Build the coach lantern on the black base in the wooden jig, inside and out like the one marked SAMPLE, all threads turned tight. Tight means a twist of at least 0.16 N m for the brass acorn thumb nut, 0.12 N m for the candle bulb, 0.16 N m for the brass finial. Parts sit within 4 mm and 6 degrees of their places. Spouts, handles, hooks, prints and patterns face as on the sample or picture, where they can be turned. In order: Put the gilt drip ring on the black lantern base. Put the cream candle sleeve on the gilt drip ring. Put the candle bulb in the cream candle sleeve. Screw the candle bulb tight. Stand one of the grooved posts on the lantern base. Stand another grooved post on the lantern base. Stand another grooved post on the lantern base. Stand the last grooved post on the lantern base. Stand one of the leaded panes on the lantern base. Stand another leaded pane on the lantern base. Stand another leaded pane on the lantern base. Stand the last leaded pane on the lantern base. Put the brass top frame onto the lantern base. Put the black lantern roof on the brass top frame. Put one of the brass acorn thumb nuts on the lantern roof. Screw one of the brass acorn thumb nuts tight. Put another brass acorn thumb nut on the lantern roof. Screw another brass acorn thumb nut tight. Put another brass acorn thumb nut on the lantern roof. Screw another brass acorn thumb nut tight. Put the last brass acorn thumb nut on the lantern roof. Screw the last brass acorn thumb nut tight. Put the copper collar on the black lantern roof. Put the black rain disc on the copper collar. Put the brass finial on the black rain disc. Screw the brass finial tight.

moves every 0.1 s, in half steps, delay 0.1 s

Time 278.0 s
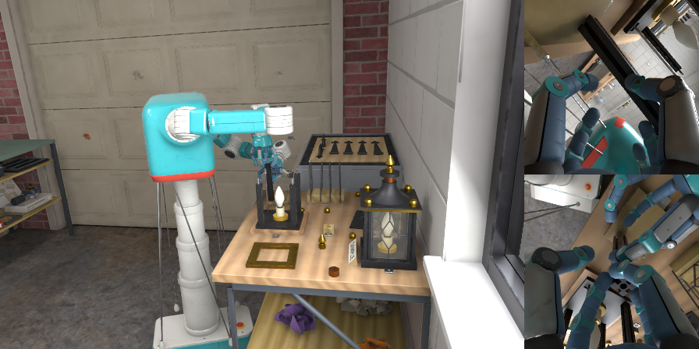C517 R495620663500600500593500463054t500469623i506500623m500536623r492500624e509562593 L497638670465536414593500462040t500527623i526500623m500473623r447500623e456622758

Ri503500502r500500499
hold
hold
R504498498i500500501 L502498498
R508496497i498500499 L508498497
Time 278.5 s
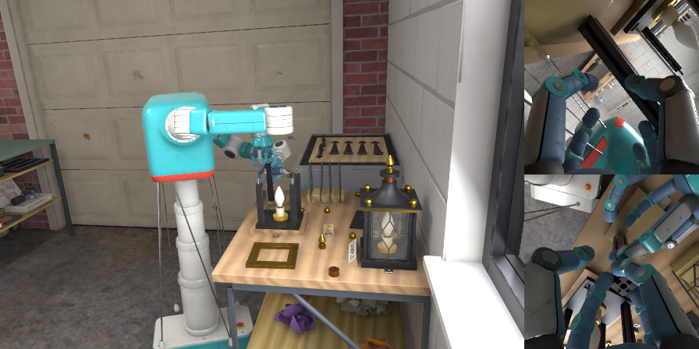C517 R495620663500600500593500463054t500469623i508500624m500536623r493500623e509562593 L497638670465536414593500462040t500527623i526500623m500473623r447500623e456622759

R510496495i496500498r501500500 L510496495
R515498493i495500496 L510498495
R519498491 L513498493r501500500
R521498490r502500499 L517498493
R525498490i495500496 L521498492
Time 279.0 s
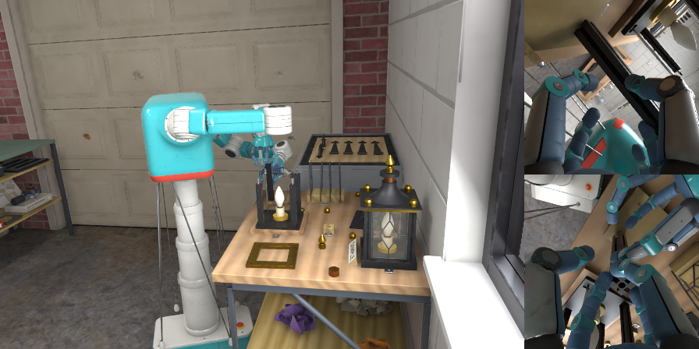C517 R496619663499600501593501464054t500469623i507500623m500536623r493500623e509562592 L498638670464536414592499461040t500527623i526500623m500473623r447500623e458621757

R529498488 L523498490
R533498486 L527498490
R537498485 L531500488
R535498485 L529500488
R533496486 L527498490
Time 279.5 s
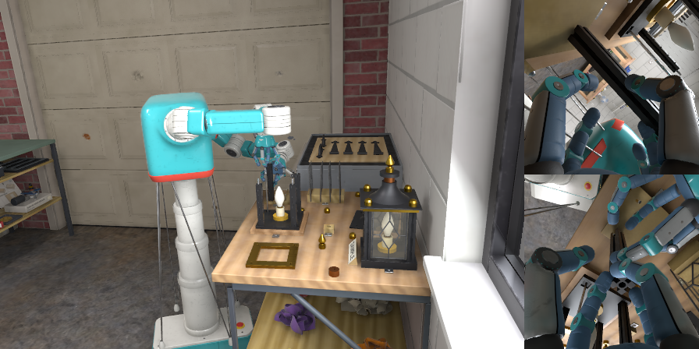C517 R497620662499600501593501464054t500469623i507500622m500536623r494500623e509562590 L500638669463536414592497460040t500527623i526500623m500473623r448500623e460620755

R533498486 L527498490
Ri499500501r499500500
Ri497500501
Ri495500500
R533498486i494500499r499500501
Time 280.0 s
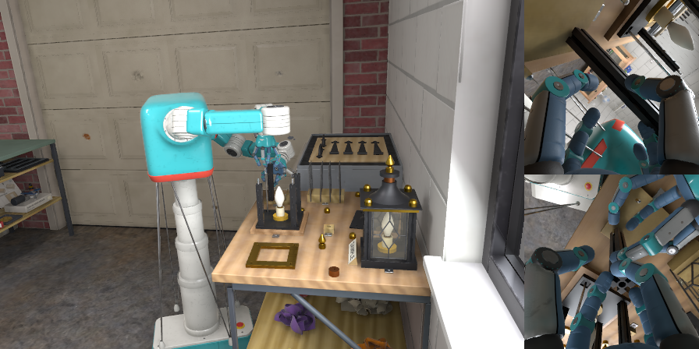C517 R498619662499600501593502464054t500469623i508500624m500536623r493500623e509562589 L501638669463536414591496459040t500527623i526500623m500473623r448500623e461619754

Ri494500498 L527500490
R537498485i494500496 L529500488
R539500483 L531498488
R540500481 L533498488
R542500481 L535498487
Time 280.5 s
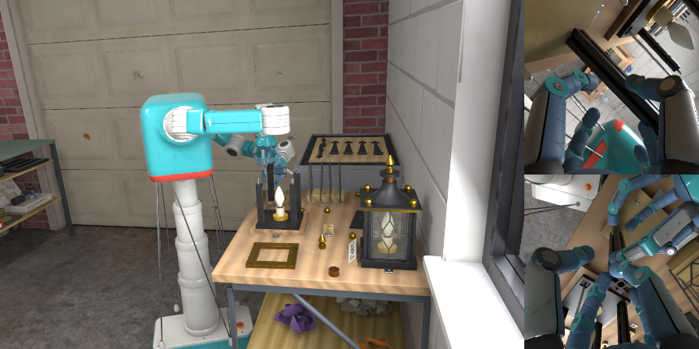C517 R498619662498600501593502464054t500469623i506500624m500536623r492500624e509562589 L501638668463536414591495459040t500527623i526500623m500473623r448500623e461619753

R544500481 L537500487
R546500481 L539500487
R548500480 L539498485
Ri500500499r501500499 L539498485
Ri500500498r501500498
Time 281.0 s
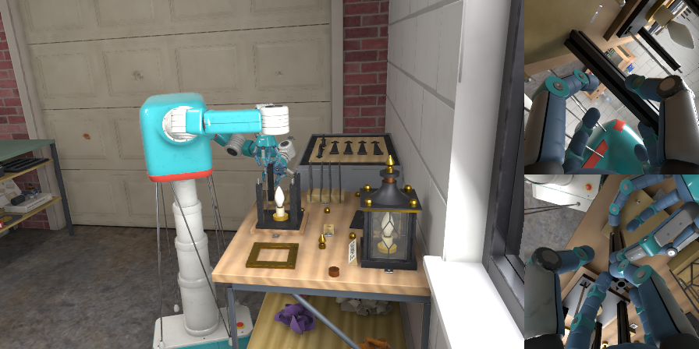C517 R498619662498600501594502465054t500469623i507500624m500536623r493500624e509562589 L501638668463536415590494458040t500527623i526500623m500473623r448500623e462618752

hold
Ri498500497r501500498
R550498482i497500498
Ri495500498r501500499 L541498485
R552498480
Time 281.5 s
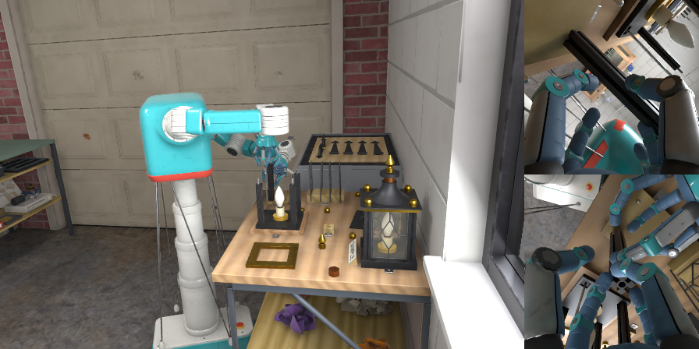C517 R498619662498600501594503465054t500469623i508500622m500536623r493500622e509562589 L501638668463536415590494458040t500527623i526500623m500473623r448500623e462618752

hold
L541498485
hold
hold
R554498478 L543498485
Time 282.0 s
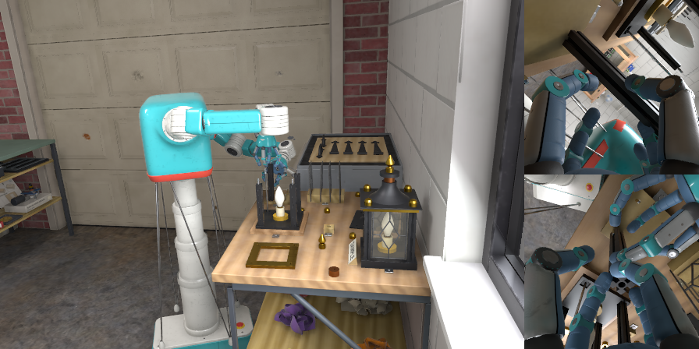C517 R498619662497600501594503465054t500469623i507500623m500536623r493500623e509562589 L501638668462536415590493457040t500527623i526500623m500473623r448500623e462618752

L545498483
hold
R519506493502500502500 L517506493502500502500
hold
Ri500500501r500500501
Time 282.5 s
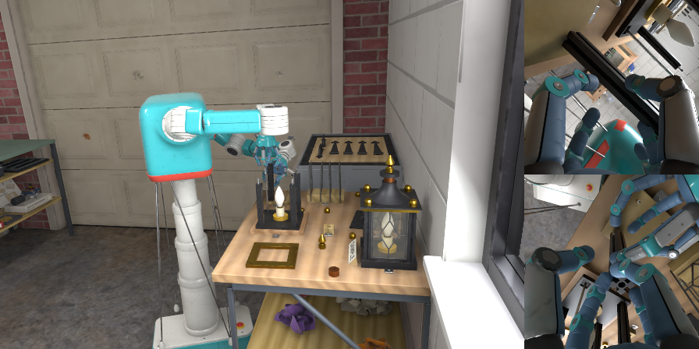C517 R498620662497600502594504465054t500469623i507500623m500536623r493500622e509563589 L502638668462537415589490456040t500527623i526500623m500473623r448500623e462618752

R519500491i501500502r501500502 Lr502500500
Rr503500501 L515498493
R517502493i501500502 L512500499
R508504497i500500501 L505502510
R502504498i499500500r501500500 L499504518
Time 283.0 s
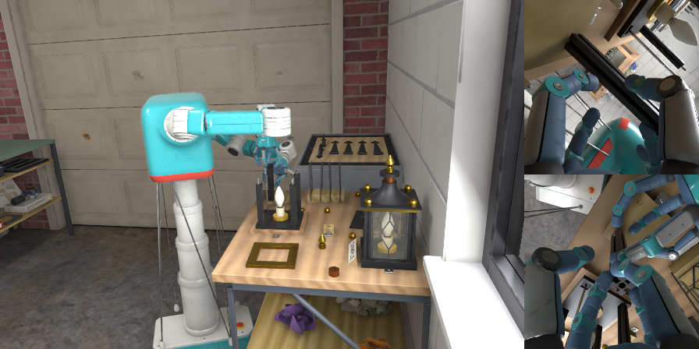C517 R498620662496600502594505465054t500469623i507500624m500536623r494500624e509563589 L502638668461537416589491455040t500527623i526500623m500473623r446500622e462618753

R496504502 L492504523
R494502504 L491502519
Ri500500498r497500499 L493500510
Ri499500498r496500500
Ri500500499r498500499
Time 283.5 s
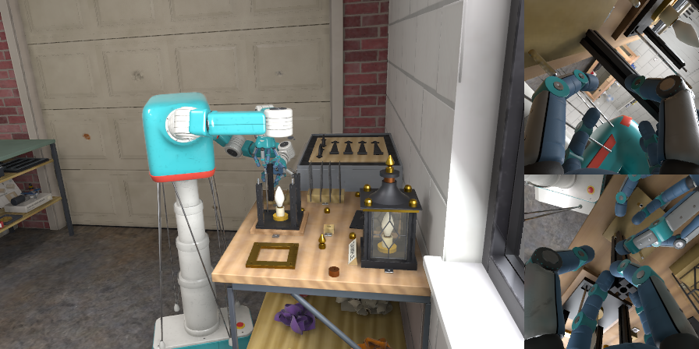C517 R497621662496600502593504465054t500469623i507500624m500536623r494500624e509563590 L501640673462537415590494457040t500527623i526500623m500473623r447500623e459620757

hold
Rt500501500i507500500m500493500r493500500
hold
Ri507500500r493500500
Rt500501500i507500500r493500500
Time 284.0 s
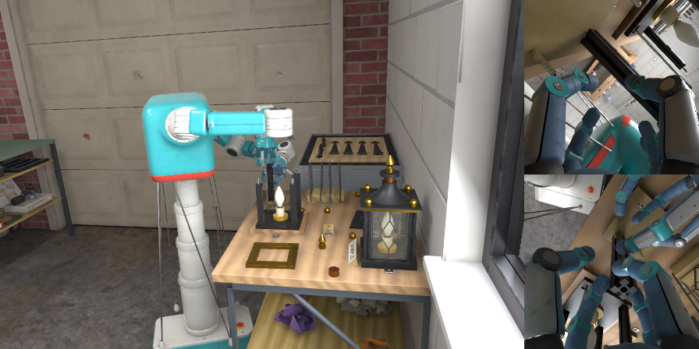C517 R497621662496600502593504465049t500470623i511500623m500532623r487500623e509563590 L500640673462537415590495457040t500527623i526500623m500473623r447500623e459620757

Ri508500500m500495500r492500500
R496496500i509500500m500493499r491500500
Ri509500501m500492499r492500500
Rm500491498
Rm500491497
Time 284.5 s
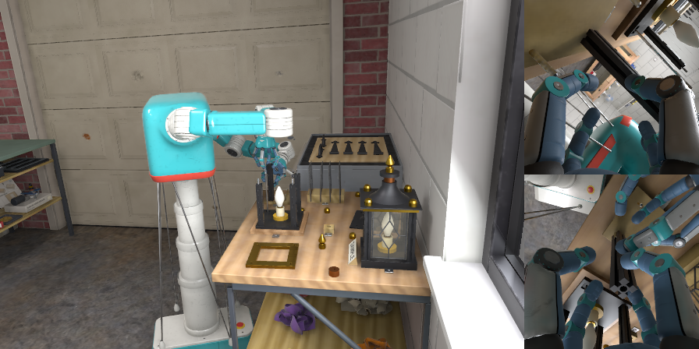C517 R497620662497600502593504465047t500470623i522500623m500531624r477500623e509563590 L501640673462537415590495457040t500527623i526500623m500473623r447500623e459620757

Rm500490496
Rm500491496
hold
hold
Lm500493500
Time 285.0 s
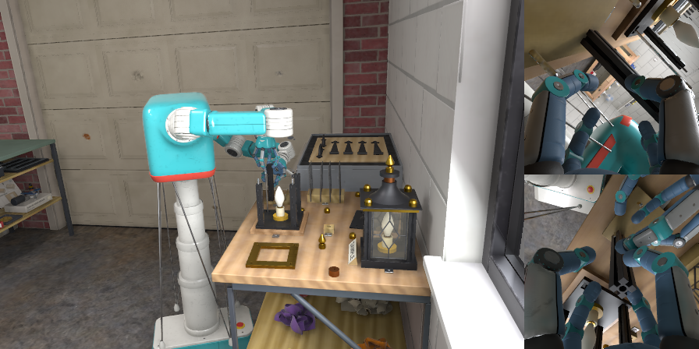C517 R497621662497600502593504465046t500470623i524500623m500530623r475500623e509563590 L501640673462537415590495457040t500527623i526500623m500473623r447500623e459620757

Rm500492498
Lm500493500
Rm500492499 Lm500492500
Lm500492500
Rm500492499 Lm500492500
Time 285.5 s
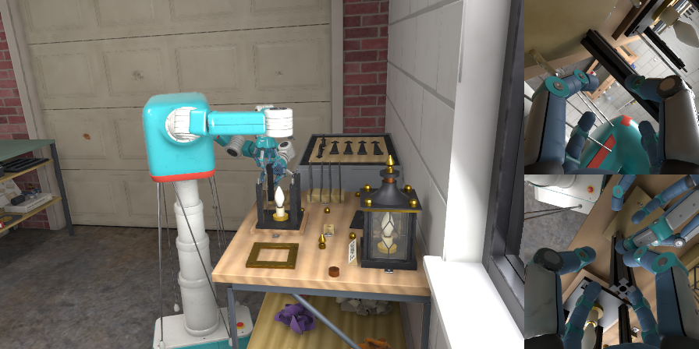C517 R497620662496600502593504465046t500470623i524500623m500530623r475500623e509563590 L501640673462537415590495457049t500527623i526500623m500464623r447500623e459620757

Lm500492500
Rm500492498
Rm500492497 Lm500497500
hold
Rm500494497
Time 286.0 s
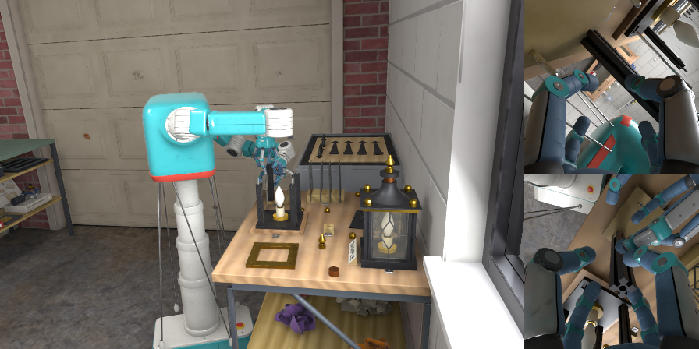C517 R497620662497600502593504465046t500470623i524500623m500530624r475500623e509563590 L501640673462537415590495457057t500527623i526500623m500456623r447500623e459620757

Rm500494497
hold
Rm500494497
L496496500
Rm500493498
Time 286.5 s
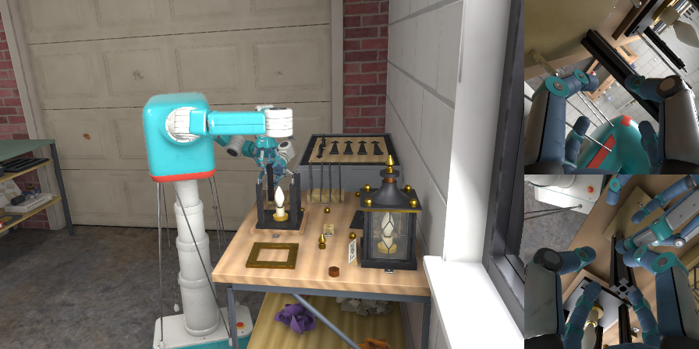C517 R497621662496600502593504465046t500470623i524500623m500530622r475500623e509563590 L501640673462537415590495457057t500527623i526500623m500456623r447500623e459620757

Rm500493499
Rm500492500
Rm500492501
Rm500491501
R498498500498500500500 L498496502502498500500
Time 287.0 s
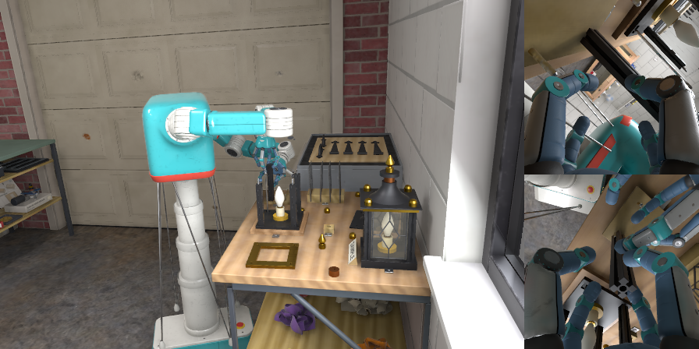C517 R497620662497600502593504465046t500470623i524500623m500530624r475500623e509563590 L500640673462537415590495457057t500527623i526500623m500456623r447500623e459620757

R500498500498500498500m500491498 L500498504506494502500
R502496498498502496500m500495497 L502500504510492503500
R504496496496502496500m500501498 L502498502510492503500
R504496496496500496500m500506498 L508496499508494503500
R506498498m500507498 L521498492
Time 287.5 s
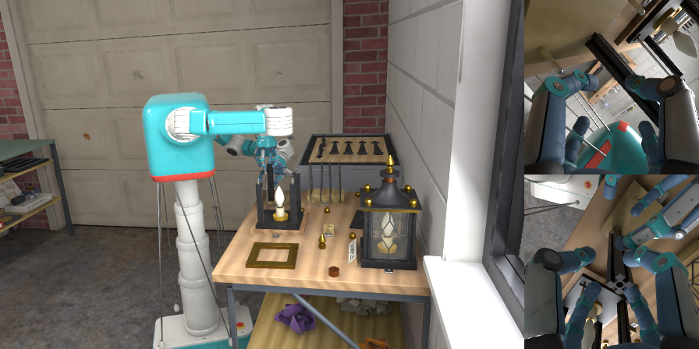C517 R499620662499600499593501464043t500470623i524500623m500527623r475500623e509562591 L501640673466541416592499462057t500527623i526500623m500456623r447500623e459620759

R508500497m500503499 L531498486
R508502495m500500501 L535498485
R504500496m500498501 L527496488
hold
hold
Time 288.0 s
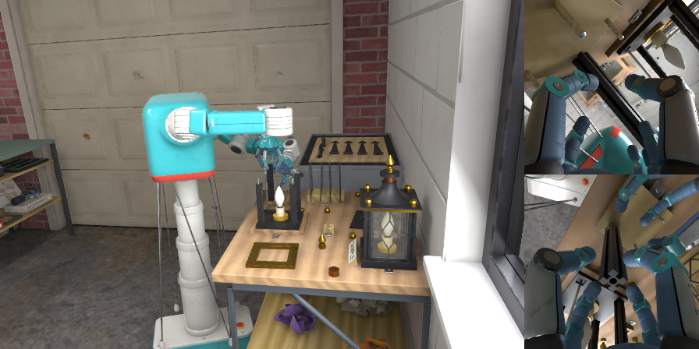C517 R501621661500600499593500464047t500470623i524500623m500531623r475500623e509562590 L509640670466542416593500462057t500527623i526500623m500456623r447500623e465615753

L498498500
hold
Rt500505500i495500500m500495500r504500500
hold
Rt500505500i494500500r504500500
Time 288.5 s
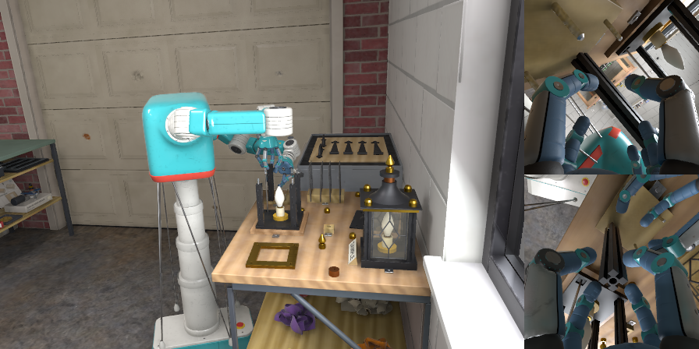C517 R501621661500600499593500464042t500473623i523500623m500528623r476500623e509562590 L509640670466542416593500462057t500527623i526500623m500456623r447500623e465615753

Rt500505500i494500500m500495500r504500500
Rt500505500i494500500m500495500r504500500
Rt500505500i494500499r504500500
Rt500505500i494500499m500495500r504500500
Rt500505500i499500499m500495500r505500500
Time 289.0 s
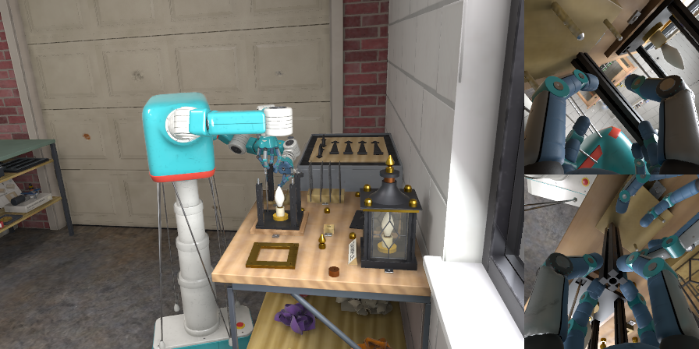C517 R501621661500600499593500464028t500480623i516500624m500522623r482500623e509562590 L509640670466542416593500462057t500527623i526500623m500456623r447500623e465615753

Rt500505500m500495500
Rt500505500m500495500r505500500
Rt500505500m500495500r501500500
Rt500505500m500495500
Rt500510494i484500492m500485492r516500491
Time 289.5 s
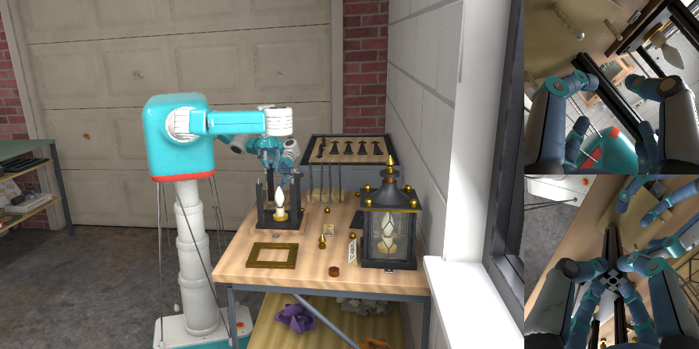C517 R501621661500600499593500464017t500486624i517500623m500516624r485500624e509562590 L509640670466542416593500462057t500527623i526500623m500456623r447500623e465615753

Rt500519487i471500481m500472480r530500480 L498496498
Rt500520486i471500480m500471479r530500479 L496496494
Rt500521485i471500479m500472479r530500478 L493494489
Rt500522484i470500478m500471478r531500476 L493494487
Rt500523483i469500476m500469476r532500474 L493494489
